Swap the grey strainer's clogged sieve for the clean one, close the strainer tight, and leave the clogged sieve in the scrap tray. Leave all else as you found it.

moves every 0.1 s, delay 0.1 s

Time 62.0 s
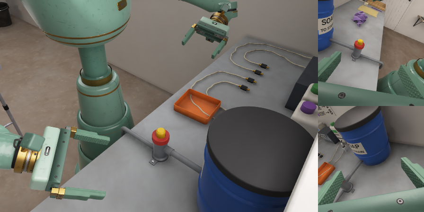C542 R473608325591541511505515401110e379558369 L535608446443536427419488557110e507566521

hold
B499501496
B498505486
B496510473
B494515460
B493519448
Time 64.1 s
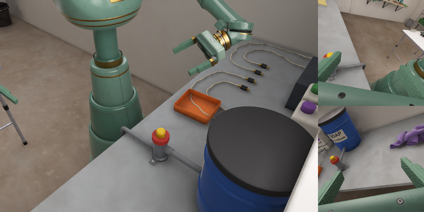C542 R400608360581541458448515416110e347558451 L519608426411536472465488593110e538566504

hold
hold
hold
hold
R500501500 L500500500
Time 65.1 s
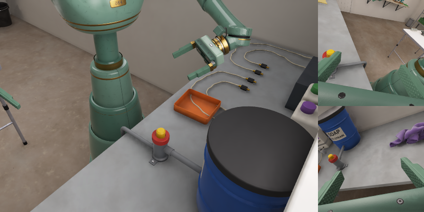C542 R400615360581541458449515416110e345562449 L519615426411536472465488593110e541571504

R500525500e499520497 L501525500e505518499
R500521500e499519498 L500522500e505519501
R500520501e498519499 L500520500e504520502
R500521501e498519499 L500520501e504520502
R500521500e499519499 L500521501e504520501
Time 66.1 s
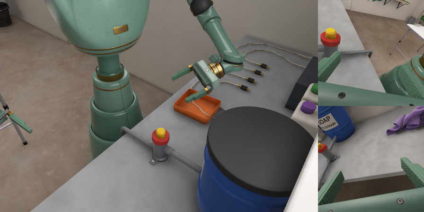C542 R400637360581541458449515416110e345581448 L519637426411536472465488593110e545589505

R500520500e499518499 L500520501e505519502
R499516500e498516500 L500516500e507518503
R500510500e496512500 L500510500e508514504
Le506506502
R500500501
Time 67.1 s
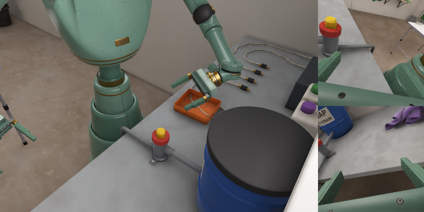C542 R400645361581541458448516416110e343590447 L519645426411537472465489593110e549599506

R528493508515502495500 L506493498481507488500
R541491512521503494500 L508491497473510483500
R552488515526504493500 L510488496466514477500
R559486518529504493500 L511486496462516473500
R562484520531504494500 L512484496461519472500
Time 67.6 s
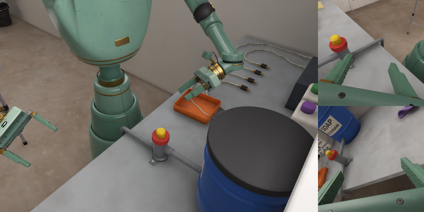C542 R420641366584545469448549430110e340586441 L523641425419548467486540591070e550599510

R561484521532504495500 L512484496462520471500
R556485522530504498500 L511485496466520472500e497503507
R550486522528503501500 L510487496470519474500
R543488521526503502500e520482450 L509489496474518476500
R538491519524503504500e521502472 L509490497478517478500
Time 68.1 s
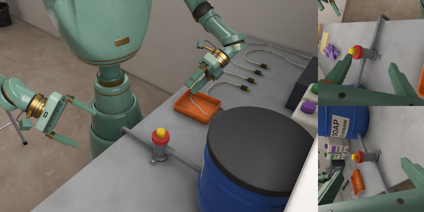C542 R450634377585552490448579469110e343574411 L529633422432561459543578545070e550600515

R536493519522503506500 L508492498481517479500
R538494521523505509500 L509493498480518477500
R545496525528508514500 L510495497477523472500
R550497528532511521500 L512496496475527468500e496503500
R550499528531515528500 L513497496475530466500e495504499
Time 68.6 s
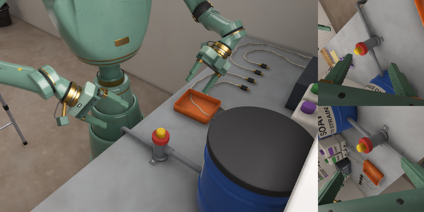C542 R474631389573568511431570518110e364588400 L535629420448572454584552485070e549600516

R545502525527520533500 L513498496477531465500e496503499
R538505518521525536500 L513498496479532464500
R532506509515530537500e582492477 L513498496481532464500
R527508498507535536500e577474474 L513499496483533464500
R522510489500537532500e570463476 L513500496485534463500
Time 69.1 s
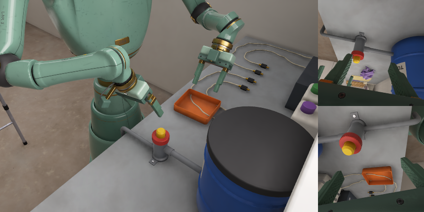C542 R493634397534593518426514566110e398592390 L541629418466579450573489433070e548601515

R517510482495535526500e560464484 L513501497488535463500
R513508481493530520500e548470492 L513502497490535463500
R508506485494521513500e533478497 L513503497492535463500
R504503491495512506500e519486499 L513504497494536462500
R501501496497505502500 L513505497497536462500
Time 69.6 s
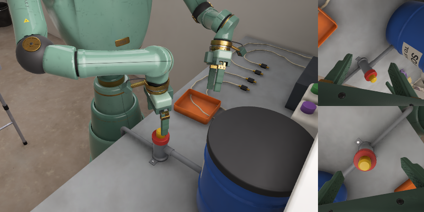C542 R500639388501600501468499595110e427576383 L548630416488584448496447415070e549600515

L512506497499536463500
R500500500 L513507497501537463500
L513507497503535464500
L512506498504531468500
L509505498504526474500
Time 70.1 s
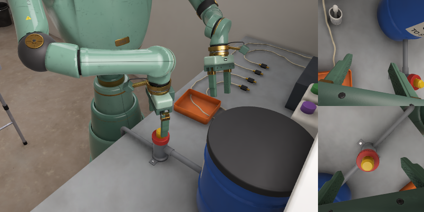C542 R500639388500600500470500595110e429575383 L555634414511585448419477445070e554596514

L506504499504518482500
L503502499502510489500
L501501500501504495500
hold
hold
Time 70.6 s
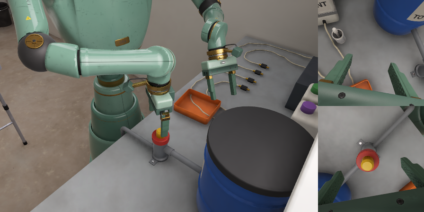C542 R500639388500600500470500595110e429575383 L557635414519584449406501466070e556594513

R501504499500501500474 L500499500
R503509498500502500500
R504516498500503500500
R504521497500504500500e506507507
R503525497500504500500e507506507
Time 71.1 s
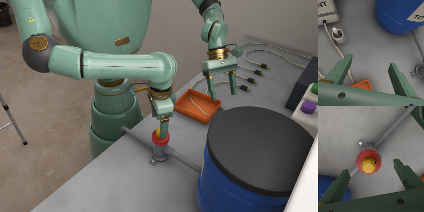C542 R502644387500600500473500596084e430576384 L558635414519584449406500466070e556594513

R503526498500504500500e506508508
R501524499e504510509
R500519500500502499500e502509507
R500513500
R500508501
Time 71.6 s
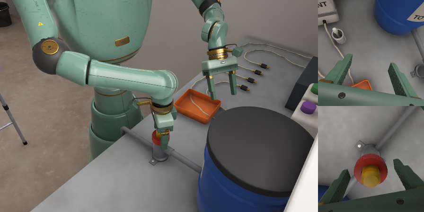C542 R503656386500600500479500598084e433581388 L558635414519584449406500466070e556594513

R500503500
hold
hold
R499500500500501500463
hold
hold
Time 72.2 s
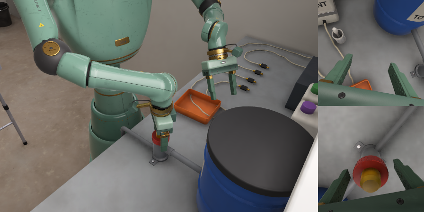C542 R502657386500600500480500598069e433582389 L557635414519584449406500466070e556594513

R500499501
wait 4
R500498502
hold
hold
hold
R500498502500476500500
R500498502500453500500
R500498503500443500500
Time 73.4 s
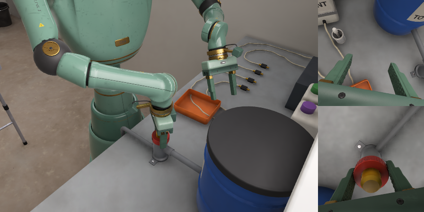C542 R503657385500600500459500591057e434580388 L557635413519584449406500466070e556594513

R500498503500442500500
R500498503500442500500
R500498503500442500500
R500498503500442500500
R500498503500441500500
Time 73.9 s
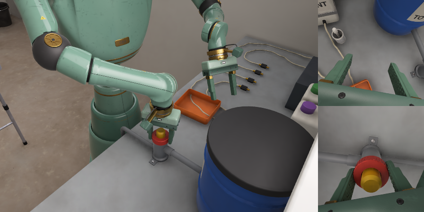C542 R503657385500600500402500521057e435575386 L558635413519584449406500466070e556594513

R500498503500441500500
R499498503500442500500
R499498503500442500500
R499498503500442500500
R499498503500442500500
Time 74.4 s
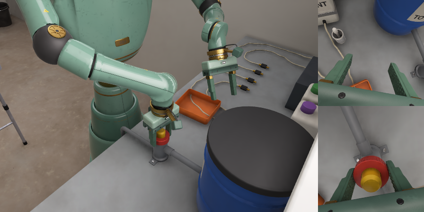C542 R503657385500600500433500426057e438570385 L558635413519584449406500466070e556594513

R499498503500442500500
R499498503500442500500
R499498503500442500500
R499498502500441500500
R499498502500441500500
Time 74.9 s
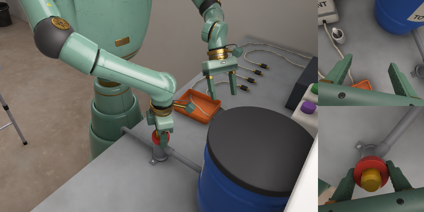C542 R503657386500600500530500405057e440566384 L558635413519584449406500466070e556594513

R499498502500442501500
R499498502500442501500
R499498502500442501500
R499498502500442501500
R499498502500442501500
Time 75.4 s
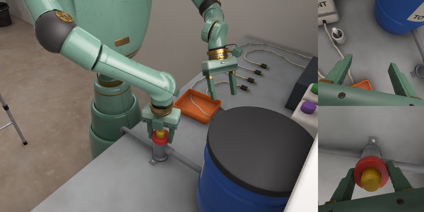C542 R503657386501600500599499489057e443562384 L558635413519584449406500466070e556594513

R500498502500442501500
R500498502500442501500
R500498502500445501500
R500498502500465501500
R500498502500486500500
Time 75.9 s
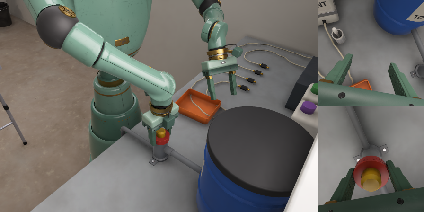C542 R502657386500600500569500572057e444559384 L557635413519584449406500466070e556594513

hold
hold
R501498502500500500513
hold
hold
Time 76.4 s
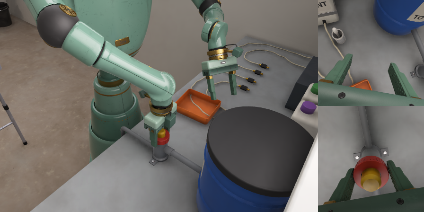C542 R503657386500600500560500580071e444559384 L558635413519584449406500466070e556594513

hold
R499500499500503500500
R499499500500523500500
R500499500500544500500
R500500500500555501500
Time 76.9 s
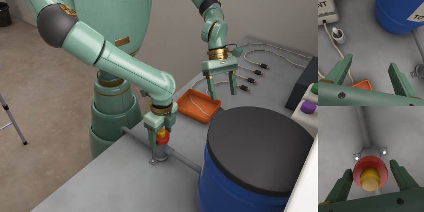C542 R503656386500600500570500572070e444559384 L558635414519584449406500466070e556594513

R499500500500558501500e495508500
R500500501500558500500
R499500500499557500500
R499500500499557500500
R500499501500557500500
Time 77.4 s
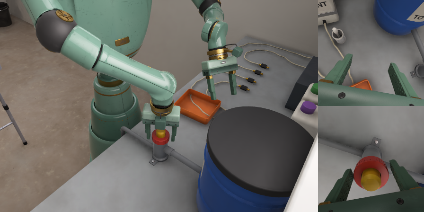C542 R503657386500600500597500477070e442562384 L557635414519584449406500466070e556594513

R500499501500557500500
R500500500499557500500
R499500500499558500500
R500500500500558499500
R499500500500557500500
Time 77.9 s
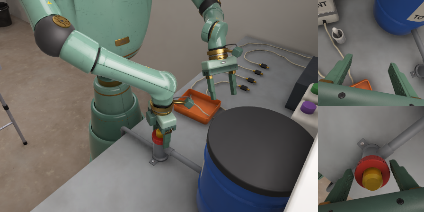C542 R503656386500600500529500404070e440566384 L558635414519584449406500466070e556594513

R500499500500557500500
R500499501499557500500
R500500501499557500500
R499500500500558500500
R499500500500558500500
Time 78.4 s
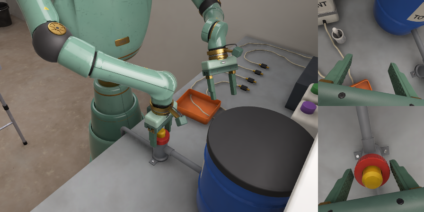C542 R503656386500600500425500434070e437571385 L558635414519584449406500466070e556594513

R500500500500557500500
R500500500499557500500
R500499500499557500500
R499499501500557500500
R500500500500557500500
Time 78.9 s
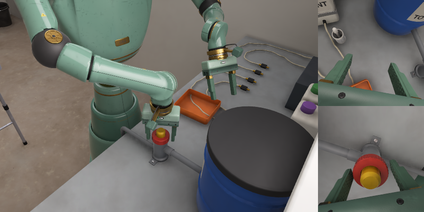C542 R503656386500600500402500522070e435574386 L558635414519584449406500466070e556594513

R500500500500557500500
R500500501500558500500
R499500501500554500500
R499500500500534500500
R500499500500513500500
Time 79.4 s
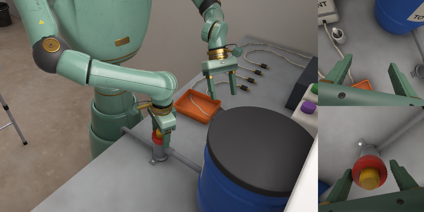C542 R503657386500600500468500595070e433580388 L558635414519584449406500466070e556594513

hold
R500500501500499500477
hold
hold
hold
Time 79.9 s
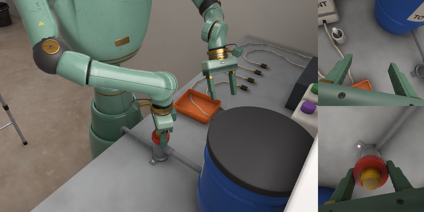C542 R503657386500600500479500598057e433580389 L558635413519584449406500466070e556594513

R499499502500496500500
R499499502500477500500
R499499502500456501500
R500499502500444501500
R500499502500442500500
